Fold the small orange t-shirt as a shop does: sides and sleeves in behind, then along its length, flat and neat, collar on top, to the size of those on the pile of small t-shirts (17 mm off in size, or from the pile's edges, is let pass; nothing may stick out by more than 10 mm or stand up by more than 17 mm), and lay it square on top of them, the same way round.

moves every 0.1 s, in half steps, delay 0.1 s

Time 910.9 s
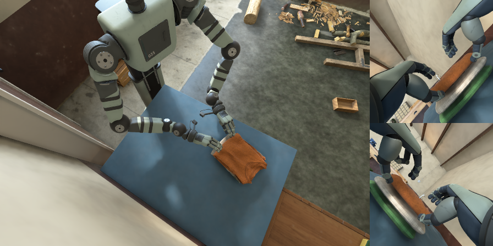C567 R533704302571559462552419473043t513512604i517567605m504567605r490568602e419680327 L550706320535559427474581553042t513488605i520433606m505433606r492466556e551660413

R498498501
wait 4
L500496500
hold
R499500498
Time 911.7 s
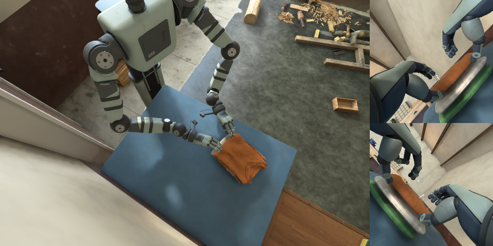C567 R533704302571559462552419472043t513512604i517567605m504567605r490568602e419680327 L550705320535559427474581553042t513488605i520433606m505433606r492466556e551660412

hold
R498498501
R500498503 L498500501
R502500499 L502502499
R503502497 L503504497
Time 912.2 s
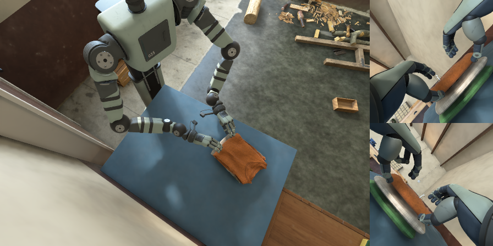C567 R533705302571559462552419472043t513512604i517567605m504567605r490568602e419680326 L550706320535559427474581553042t513488605i520433606m505433606r492466556e551660412

R505504496 L503504495
R506504495 L503504495
R506502495 L505504493
R506500495 L506502495
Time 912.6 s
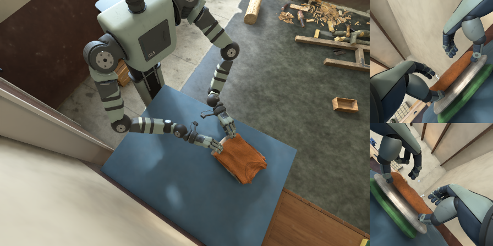C567 R534706301571559462552419472042t513512604i517567605m504567605r490568602e420680327 L551707319535559427474581553042t513488605i520433606m505433606r492466556e550661412

R506500495 L506500495
R506500495 L508500494t500501500
R505500493 L507498492
R505498493t500499500 L508498494
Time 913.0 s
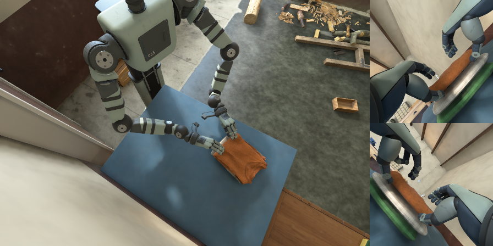C567 R536706300571559462552419472042t513513604i517567605m504567605r490568602e422679326 L553707317535559427474581553041t513487604i520433606m505433606r492466556e550661411

R505498493 L508498494
R506498495 L507498492
R506498495 L507498492
R506498495 L506498495
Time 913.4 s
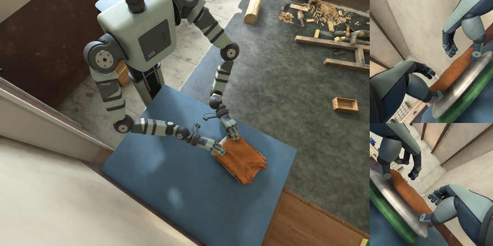C567 R537706298571559462552419472042t513512604i517567605m504567605r490568602e423679326 L555707315535559427474581553042t513488604i520433606m505433606r492466556e550660410

R505500496 L506500495
R503500497 L505500496
R503498497 L503498497
R503498497 L502498499
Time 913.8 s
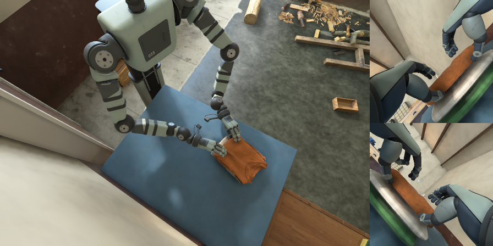C567 R538706297571559462552419472042t513513604i517567605m504567605r490568602e425679326 L556707314535559427474581553042t513488604i520433606m505433606r492466556e550660410

Rt499499501
R498498501499500498500
hold
R498500501
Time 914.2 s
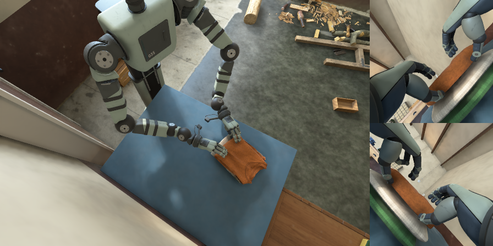C567 R539706297571559462552419472042t513512605i517567605m504567605r490568602e425679326 L557707314535559427474581553042t513488604i520433606m505433606r492466556e550660410

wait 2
Rt500498500
hold
Rt500498499
hold
Rt500500499i500499500m500499500 Lt500499500i500501500m500502500
R498496501t500501500r500496500 L498496501502500499500t500498500m500502499
R497494503501500502500t500506500i500497500m500498500r500494500 L498494501503500500500t500493500i500504500m500504499r500500499
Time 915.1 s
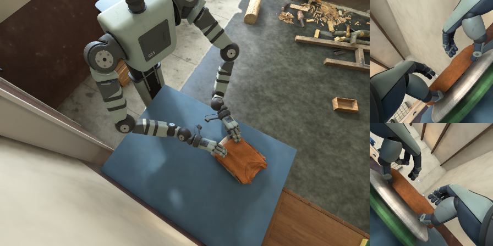C567 R539706296571559462552419473042t513512604i517567605m504566605r490568602e425679326 L557707314535559427474581553041t513488604i520433606m505434606r492466556e550660410

R497496503t501510499i500495499m500497499 L498496504t500498500i500502500r500499500
R495498504501500502500t501512498i500493499m500496499r500496500 L497498505t500496500i500505500m500504500r500500501
R495500504501500502500t500499500i500499500m500498500r500499500e497504505 L497500505501500502500t500497500i500505500m500504501r500500501
R495502504501500502500t499499501i500498501m500496501r500497500 L497502505i500502499m500501500r500501500
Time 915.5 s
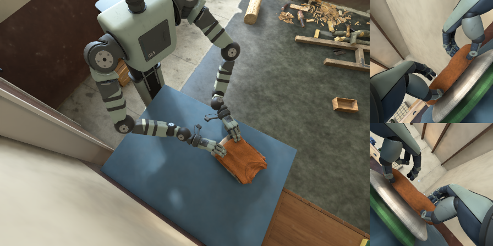C567 R538706297571560462553420472027t514522603i517561604m504563604r490561602e425678325 L556707314535560428474580554033t513483605i520438606m505438605r492466556e551659410

R495502504501500502500t499500502i500497501m500496501r500496500 L498502504503500500500t499500500i500502500
R497502505m500495500r500496500 L497502505t500498500i500504500m500503500
R495502504501500502500t500504500i500495500m500495500r500496500 L498500504t500496500m500505500
R495502504i500498499m500499499r500495500 L497500505501500502500t500495500i500505500r500499500
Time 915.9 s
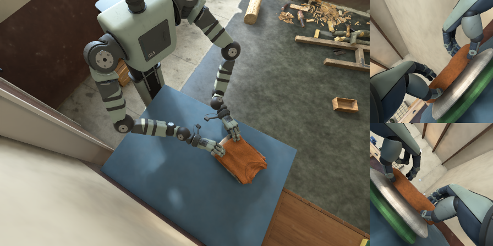C567 R538706297570561463554421471024t513521605i517558606m504558605r490557602e424679326 L556708315535561429474579555027t513481605i520442605m505440605r492467556e551659410

R495500504501500502500t500509498i500495499m500498499r500495500 L497500505t500495500i500505500m500505500
R495500504t501513496i500493498m500497499 L497500505501500502500t500495500i500505500m500505500
R495502504500500503500t501513496i500493498m500496499 L497502505503500500500t500496500i500506500m500505500
R494502502500500503500i500494498r500498500 L497502505t500495500m500505500
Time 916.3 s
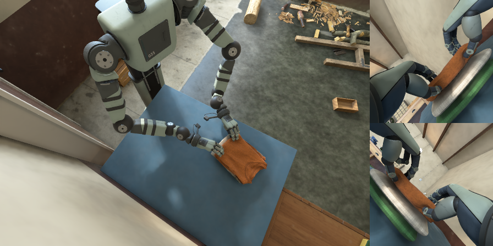C567 R537707298569562463555422471010t513531602i517552604m504555604r490552602e423679326 L555708315534562430473578556015t513475605i520448606m505447605r492466556e552659411

R495500504i500496499m500498499 Lt500497499i500502499m500501499
Rm500498500 Lt500492497i499505498m500504498r500500499
Rt500506498i500496499r500498500 Lt501487496i499507498m500506498r500500497
Lt501487496i499507498m500506498
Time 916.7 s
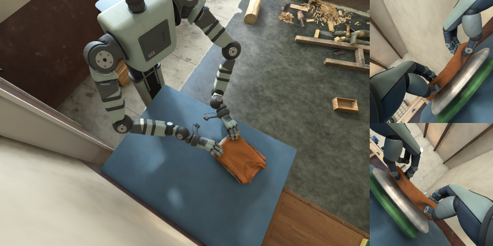C567 R536707298569563463556422471007t513533602i517551604m504553604r490551602e422679326 L555709316534563430473578557006t513470603i519451605m505450604r492466555e552659411

Ri500495499m500498500 Lm500505498
Lr500500498
Lt501489496i499507498m500505498r500500498
Rt501507498i500494499r500498500 Lr500500498
Rm500498500 Lr500500498
Rm500498499 Lt501488496m499506498r500500498
Rt500509497i499494498m500497499r500498500 Lr500499498
Lr500499498
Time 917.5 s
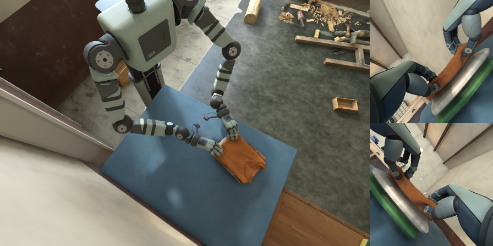C567 R536707298569563463555422471006t514533603i518550605m504551604r490548602e422679326 L555709316534563430473578557004t513469604i520452605m505452605r492466549e552659411

hold
Ri500493498 Li499508497r500499499
Lr500499499
Rm500497499 L498498504
R497498503 L495498507
R494498505 L493498508
R492498506 L492498509
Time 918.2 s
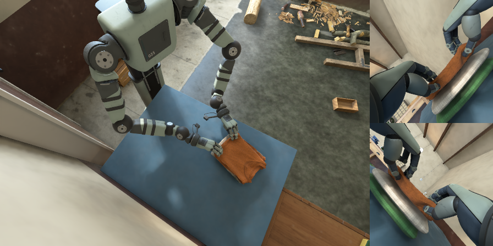C567 R536707298569563463555422471005t513533603i518550605m504550604r490547602e422679326 L555709316534563430473578557004t513469604i521453605m505452605r492464547e552659411

R493498508r500499500 L490498510
R493498508 L490498510
R492498509 L490498510
R493498508 L492498509
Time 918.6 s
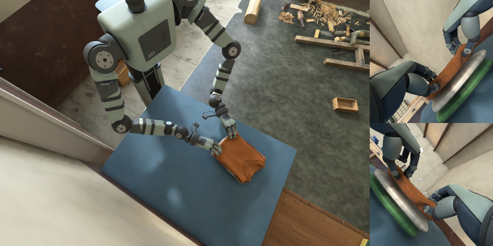C567 R535707299569563463555422471005t513533603i518550605m504550604r490547603e421679326 L553708318534563430473578557004t513469604i521453605m505452605r492464547e552659412

R495498507 L492498509
R494498505 L493498508
R495498504
hold
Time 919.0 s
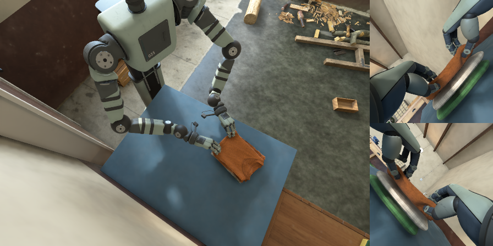C567 R534707300569563463555422471005t513533603i518550605m504550604r490547603e420679326 L552708319534563430473578557004t513469604i521453605m505452605r492464547e552659412

hold
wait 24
R500500503 L498500504
R500502503 L497502505
R498504504 L495502507
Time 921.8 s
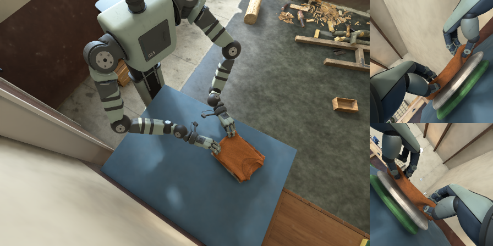C567 R534707300569563463555422471005t513533603i518550605m504550604r490547603e420679326 L552709319534563430473578557004t513469604i521453605m505452605r492464547e552659412

L495502507i498506498
L497500505t500489496m500505498
Lt500490497
R500496503t500506498i500495498m500498499r500501500 L498496501t500493498i499504499m500503499r500501502
R500494503t500499501i500500499m500501501r500504500 Lt500498500i499500500m501500500r500501504
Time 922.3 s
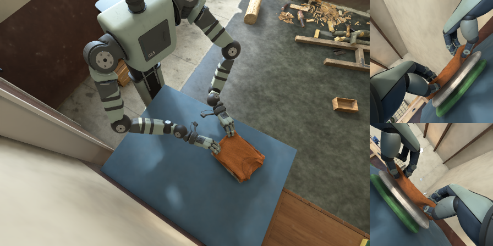C567 R534708301569563463555422471005t513533603i518550605m504550604r490547603e420679326 L551709320534563430473578557004t513470604i520453605m505452605r492464547e552659412

R498494501t499492501i500504500m500504501r500508500 L497496500t499505500i500494500m501495500r500502507
R498494501t499494501i500503501m500503501r500505500 Lt499502500i500497500m500498500r500502506
R497494503t499491501i500506501m500505500r500506500 L496494501t499505500i500495499m500495500r500501504
Rt500497500i500502500m500501500r500502500 Lt500502500i500498500m500498500r500500502
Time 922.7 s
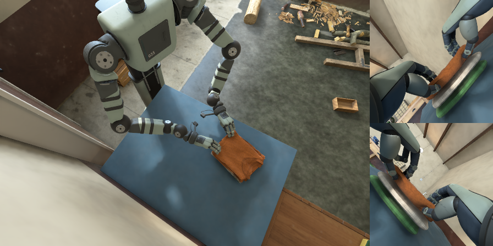C567 R534707301569563463555422471014t513527604i518553605m504553605r490553603e420679326 L551709320534563430473578557011t513473604i520449606m505449605r492466554e552659412

R497496503t500495500i500504500m500504500r500504500 L498494501t500504500i500496500m500496500
R498496504t500499500i500501500m500501500r500501500 L498494501t500501500i500498500m500499500
R498496504t500496500i500504500m500504500r500504499 L497494503t500504500i500496500m500496500
R498496504t500499500i500501500m500501500r500501499 L497494503t500501500i500499500m500499500
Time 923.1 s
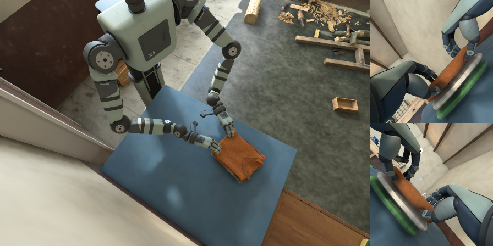C567 R534706301569563463555422471023t512522604i518557605m504557605r490557603e420679326 L551708320534563430473578557018t512476604i520445605m505445605r492466555e552659412

R498494504t500496500i500504500m500504500r500505500 L495494504t500504500i500496500m500496500
R497494505t500499500i500501500m500501500r500501500 L495494504t500502500i500499500m500499500
R495494507501500502500t500496500i500504500m500504500r500504500 L495494507501500502500t500505500i500496500m500495500
R492496509t500499500i500501500m500501500r500501500 L493494508t500501500i500499500m500499500
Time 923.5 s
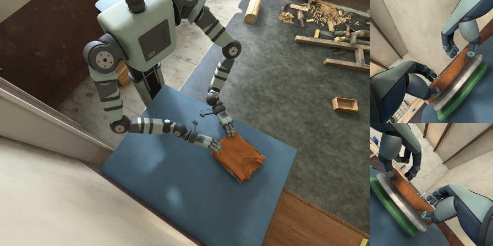C567 R533706302569563463555422471028t512519604i518560605m503560605r490560602e419679325 L550707320534563430473578557024t512479604i520442605m505442605r492466555e552658412

R489494512503500503500t500496500i500504500m500504500r500504500 L490494513503500500500t500504500i500496500m500496500e505500509
R486494514t500499500i500501500m500501500r500501500 L488494517503500500500t501501500i500498500m500499500e504502512
R483492514501500502500t500496500i500504500m500504500r500504500 L487492518503500500500t501505500i500495500m500496500
R481492515501500502500t501499500i500501500m500501500r500501500e481502502 L485492520501500502500t500501500i500499500m500499500
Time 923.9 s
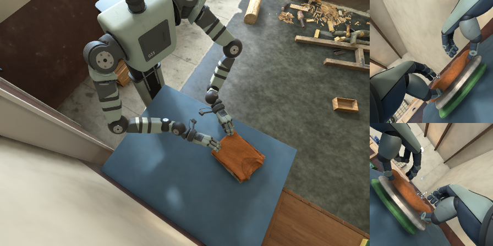C567 R531705304568564464557424470034t512516604i518563605m503563605r490563602e417678325 L549706322534564431472577558031t512482604i520439605m505439605r492466555e554658414

R481492515501500502500t501496500i500504500m500504500r500504500 L488492520501500502500t500504500i500496500m500496500
R481494515501500504500t500499500i500501500m500501500r500501500 L488494520504500502500t500501500i500499500m500499500
R483494511t500495500i500504500m500504500r500504500 L490494516t500505500i500496500m500496500
R488494510501500502500t500494500i500506500m500506500r500506500 L490496513t500507500i500494500m500493500e502504512
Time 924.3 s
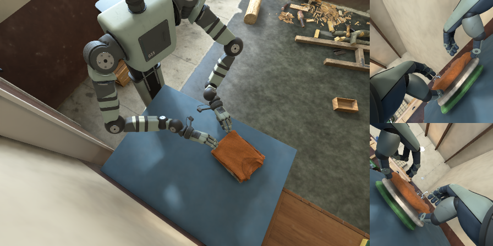C567 R528704306566566465558425469040t513513604i518566605m503566605r490566602e413678325 L546705326533566433471575559037t513485604i520435605m505436605r492466555e555657415

R492498506t500494500i500505500 Lt500507500i500494500e499506511
Li500496500
L498498501500500500500
hold
